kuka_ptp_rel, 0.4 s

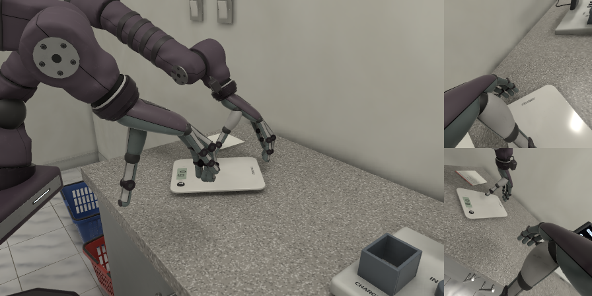R joints 19 17 36 98 -19 38 -26, 633 -173 1018, 8 -4 -100, 72 69 3, 114, tips 15 -24 137, 21 110 141, 4 109 141, -13 110 136, -28 111 118. L joints -14 35 -5 87 -35 34 48, 721 161 925, -9 -20 -97, -96 -23 14, 114, tips 15 24 137, 21 -109 141, 4 -109 140, -13 -110 136, -28 -111 118. Torso joints 432. Camera 793 -641 1292, -13 91 -40, 99 14 -1

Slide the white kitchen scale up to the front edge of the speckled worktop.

L: PTP_REL {A1 -1.85, A2 -0.83, A3 -2.79, A4 4.50, A5 -1.16, A6 -3.45, A7 2.74}
